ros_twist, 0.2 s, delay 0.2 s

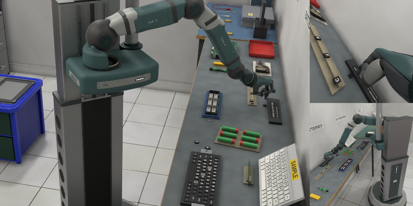R 169 722 46, 6 34 -94, 16 93 34, 0, tips 22 45 80, 17 47 124, 6 44 75. Base. Camera 1456 -560 922, -77 43 -47, 47 88 4

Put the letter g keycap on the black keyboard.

twist: {linear: {x: -0.003, y: 0.001, z: -0.029}, angular: {x: 0.00, y: 0.00, z: 0.00}}
gripper: {position: 0.000}
thumb: {thumb_x: 0.000, thumb_y: 0.000, thumb_z: 0.000}
index: {index_x: 0.000, index_y: 0.000, index_z: 0.000}
middle: {middle_x: 0.000, middle_y: 0.000, middle_z: 0.000}
cmd_vel: {linear: {x: 0.000, y: 0.000}, angular: {z: 0.00}}
